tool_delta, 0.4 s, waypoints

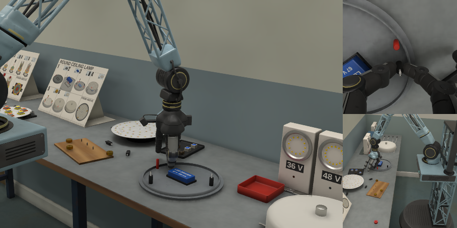R 10 532 1345, 0 100 6, -13 -6 99, 6, tips 0 -17 175, 30 95 176, 0 13 177, -30 99 175. Camera 570, 1 27 96, 100 -2 0

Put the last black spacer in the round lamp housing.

R500500501500500500501t500499500i500500500m500501500r500500500
